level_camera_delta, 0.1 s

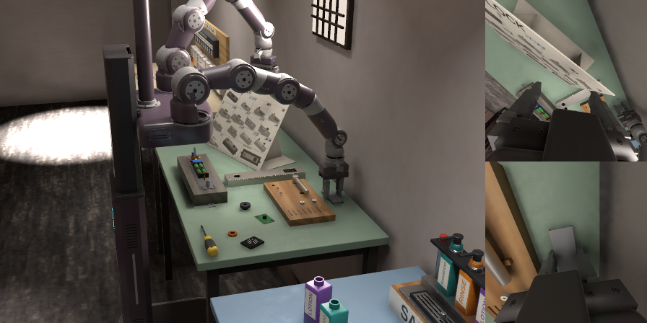R 321 923 1959, 1 100 0, 96 -1 27, 39. L 80 624 2351, -1 100 -1, 88 0 -48, 94. Base. Camera 938, 0 38 93, 100 0 0

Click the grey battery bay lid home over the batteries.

R498483501500500500490 L500500500500500500500
